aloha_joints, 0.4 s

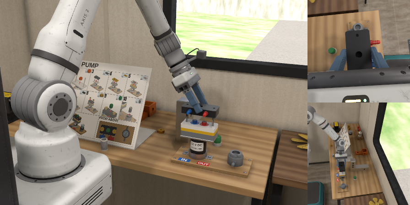R joints 14 25 118 -53 41 -63, 509 -228 190, 1 -54 -84, -100 -4 1, 56. Torso joints 597. Base. Camera -508 -542 566, 85 40 -33, 43 -90 1
[0.237, 0.444, 2.054, -0.924, 0.710, -1.104, 0.51, 0.597, 0.000, 0.000, 0.000]

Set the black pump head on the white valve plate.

[0.237, 0.456, 2.056, -0.938, 0.702, -1.085, 0.40, 0.597, 0.000, 0.000, 0.000]
